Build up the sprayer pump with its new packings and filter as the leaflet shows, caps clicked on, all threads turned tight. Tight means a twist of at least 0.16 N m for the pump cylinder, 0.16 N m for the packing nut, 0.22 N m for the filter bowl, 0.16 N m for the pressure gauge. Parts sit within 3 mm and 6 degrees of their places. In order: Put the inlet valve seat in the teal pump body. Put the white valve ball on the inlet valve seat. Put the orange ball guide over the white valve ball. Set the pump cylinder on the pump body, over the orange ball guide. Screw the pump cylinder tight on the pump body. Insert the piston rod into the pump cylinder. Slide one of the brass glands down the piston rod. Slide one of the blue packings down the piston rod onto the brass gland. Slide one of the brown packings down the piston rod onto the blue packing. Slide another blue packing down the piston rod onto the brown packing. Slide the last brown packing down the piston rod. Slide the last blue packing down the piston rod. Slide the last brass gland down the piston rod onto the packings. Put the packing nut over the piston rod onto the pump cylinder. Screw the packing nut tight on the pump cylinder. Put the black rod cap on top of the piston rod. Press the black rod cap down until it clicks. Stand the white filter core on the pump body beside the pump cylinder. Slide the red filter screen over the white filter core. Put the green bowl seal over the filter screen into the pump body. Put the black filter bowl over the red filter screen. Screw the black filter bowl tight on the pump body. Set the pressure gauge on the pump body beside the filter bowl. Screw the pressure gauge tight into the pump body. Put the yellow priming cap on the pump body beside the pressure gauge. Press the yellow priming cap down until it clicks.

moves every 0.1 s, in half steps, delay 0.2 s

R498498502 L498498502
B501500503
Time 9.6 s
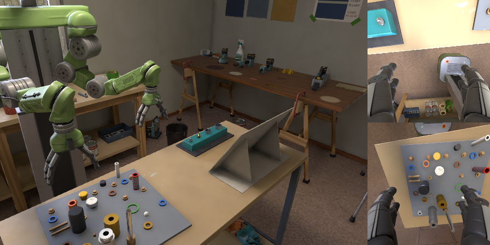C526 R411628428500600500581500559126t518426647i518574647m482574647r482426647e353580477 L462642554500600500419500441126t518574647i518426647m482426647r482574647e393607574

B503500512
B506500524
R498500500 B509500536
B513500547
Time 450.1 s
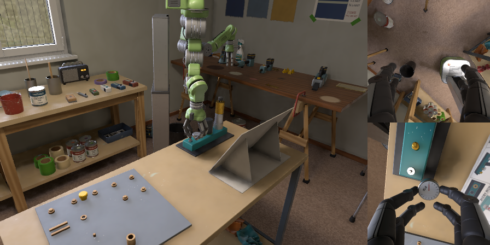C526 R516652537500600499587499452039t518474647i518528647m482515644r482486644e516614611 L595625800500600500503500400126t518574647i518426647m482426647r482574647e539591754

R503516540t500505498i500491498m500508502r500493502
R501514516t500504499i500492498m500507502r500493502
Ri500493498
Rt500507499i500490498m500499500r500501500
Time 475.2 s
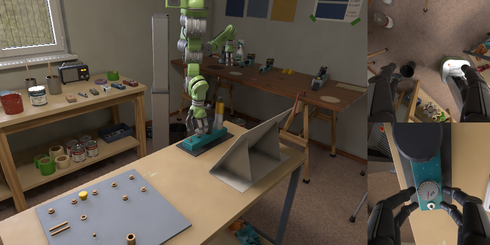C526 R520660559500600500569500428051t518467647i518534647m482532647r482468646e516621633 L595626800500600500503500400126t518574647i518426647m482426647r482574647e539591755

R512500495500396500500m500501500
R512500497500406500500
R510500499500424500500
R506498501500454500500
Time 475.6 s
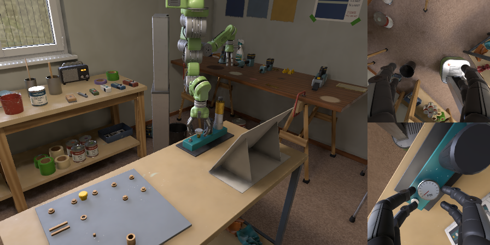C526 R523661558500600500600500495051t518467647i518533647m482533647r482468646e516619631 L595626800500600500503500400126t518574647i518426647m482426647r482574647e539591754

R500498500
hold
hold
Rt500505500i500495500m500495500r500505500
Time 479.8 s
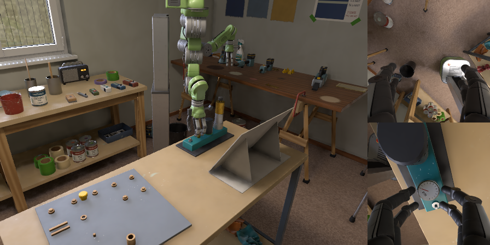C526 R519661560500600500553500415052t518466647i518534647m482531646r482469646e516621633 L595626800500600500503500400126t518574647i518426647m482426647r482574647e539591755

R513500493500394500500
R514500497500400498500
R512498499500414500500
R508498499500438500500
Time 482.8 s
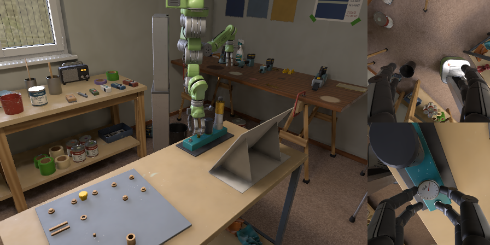C526 R518661561500600500525500403039t518473647i518528647m482521646r482479645e516621634 L595626800500600500503500400126t518574647i518426647m482426647r482574647e539591754

R501500506500546500500t500511497i500486496m500492498r500508498
Rt500510498r500505499
R500500498500502500500t500509498i500489497m500499500r500501500
Rt500507498i500491498m500503501r500497501
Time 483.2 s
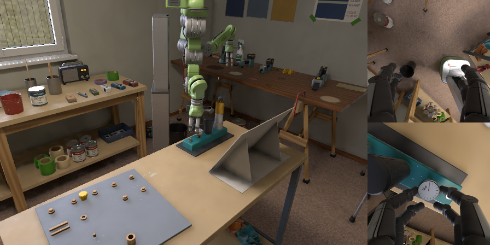C526 R519661564500600500472500404038t518473647i518527647m482517645r482483644e516622637 L595626800500600500503500400126t518574647i518426647m482426647r482574647e539591754

Rt501505499i500493499m500506502r500495502
Rt500504499i500496499m500504501r500496501
Rt500501500i500498500m500499500r500501500
R500500498500498500500t499500500i500500499m500497499r500503499
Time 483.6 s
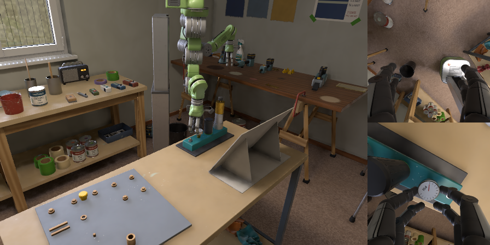C526 R519661564500600500469500405039t518473647i518528647m482518645r482483645e516622637 L595626800500600500503500400126t518574647i518426647m482426647r482574647e539591755

Rt500499500i500501500m500498499r500502499
R498502498500492500500t500498500i500502500m500500499r500500499
R497500494500468500500t500498500i500502500m500502500r500498500
R495500490500440500500t500495500i500505500m500508501r500492501
R497500486500416500500m500514502r500486502
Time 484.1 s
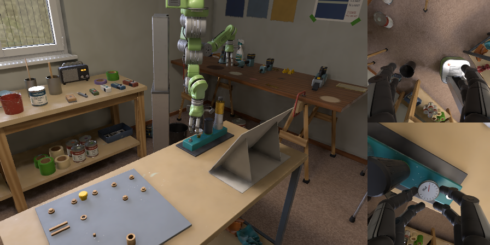C526 R519661564500600500471500404042t518471647i518529647m482516644r482484644e516622637 L595626800500600500503500400126t518574647i518426647m482426647r482574647e539591755

R499500484500402500500t501498500i500502500m500513502r500487502
R503498484500396500500m500509501r500490501
R505500484500394500500m500505501r500495501
R507500487500394500500
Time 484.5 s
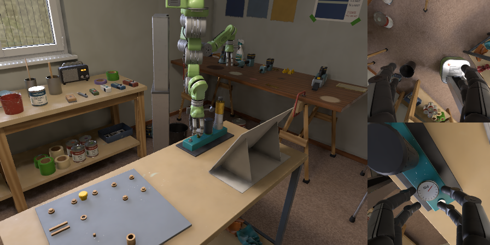C526 R519661561500600500527500404051t518467647i518533647m482528646r482473646e516621634 L595626800500600500503500400126t518574647i518426647m482426647r482574647e539591755

R511500489500394500500r500498500
R513500491500394500500m500501500r500499500
R513500493500396500500
R512498497500408500500
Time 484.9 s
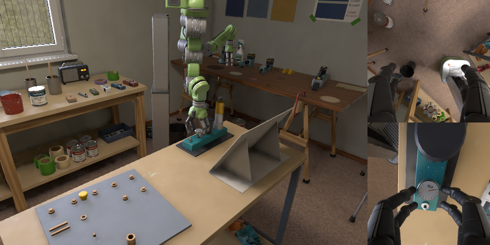C526 R520661559500600500581500441050t519467647i518533647m482532647r482468647e516620632 L595626800500600500503500400126t518574647i518426647m482426647r482574647e539591755

R510498499500424500500
R506500501500454498500
hold
R498500500500498500500
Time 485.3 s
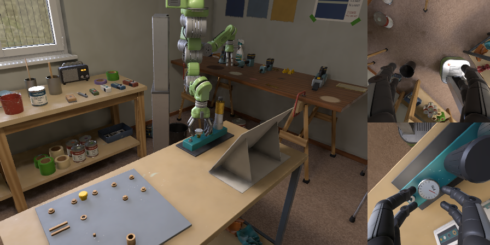C526 R523661557500600500600500508050t519467647i518533647m482533647r482467646e516619631 L595626800500600500503500400126t518574647i518426647m482426647r482574647e539591754

hold
hold
Rt500504500i500497500m500497500r500503500
Rt500506500i500495500m500495500r500505500
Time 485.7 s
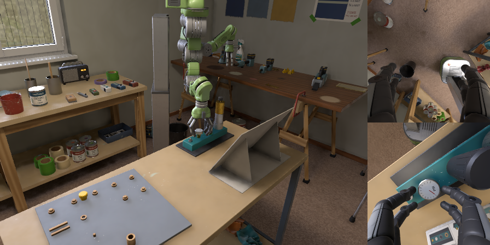C526 R524661557500600500598500521050t519467647i518533647m482533647r482467646e516619631 L595626800500600500503500400126t518574647i518426647m482426647r482574647e539591754

Rt500506500i500494500m500495500
Rt500505500i500494500m500495500r500505500
Rt500501500i500498500m500499500r500501500
Rt500507498i500490497m500491498r500508498
Rt500513496i500481494m500484495r500516495
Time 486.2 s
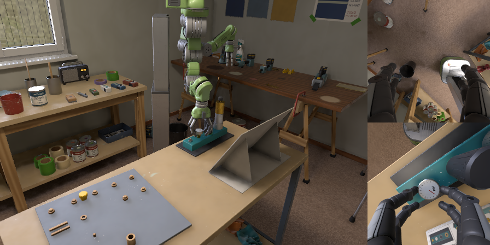C526 R524661557500600500598500521040t519473647i518529647m482527647r482473646e516619631 L595626800500600500503500400126t518574647i518426647m482426647r482574647e539591754

Rt500515495i500478493m500481494r500519494
R496500500500506500500t500513496i500481494m500489496r500511497
R492498499500530500500i500483495m500497499r500502500
R488498501500560500500t500509498i500487497m500505503r500494503
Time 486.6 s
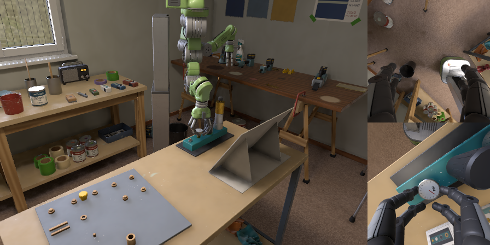C526 R524661557500600500598500521038t519475647i518528647m482511642r482488642e516619631 L595626800500600500503500400126t518574647i518426647m482426647r482574647e539591755

R484500503500584500500t500507498i500489498m500508503r500492503
R484500505500600500500t500506499i500492498m500509503r500491503
R483500509500606500500t500505499i500493499m500508502r500493502
R485500511500606498500i500494499r500494501
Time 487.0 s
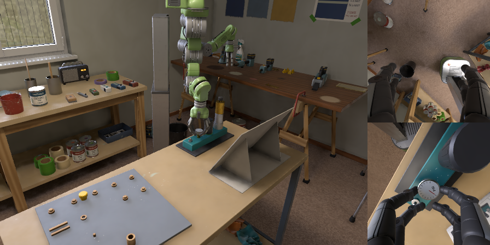C526 R522661558500600500597500474038t518474647i518528647m482515644r482484644e516619631 L595626800500600500503500400126t518574647i518426647m482426647r482574647e539591755

R489500513500606500500t500505499i500495499m500504501
R491500513500606500500i500493499m500501500r500499500
R495500516500606500500t500507498i500491498m500498499r500503499
R499500516500606500500t500509498i500489498m500496499r500505499
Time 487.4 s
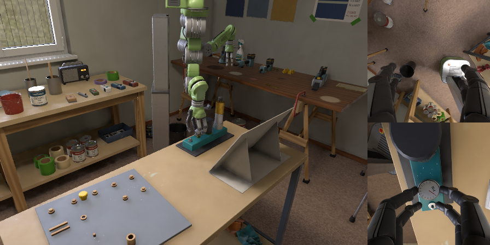C526 R519661560500600500559500420039t518474647i518528647m482521646r482478646e516621633 L595626800500600500503500400126t518574647i518426647m482426647r482574647e539591754

R501500514500594500500m500496499
R503500510500578498500
R502500504500546498500t501508498i500491498m500499500r500499500
Rt501506499i500493499m500502501r500497501
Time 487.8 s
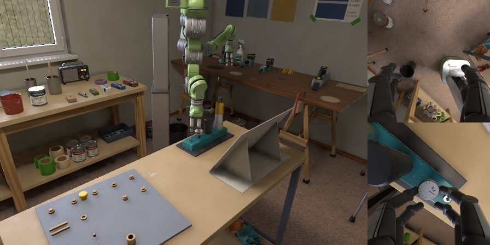C526 R518661563500600500483500401038t518474647i518528647m482518645r482481645e516622636 L595626800500600500503500400126t518574647i518426647m482426647r482574647e539591754

R500500498500502500500i499494499m500504501r500496501
Rt500505499i499495499m500505501r500496501
Rt500505499i499496499r500497501
Rt500503499i500497499
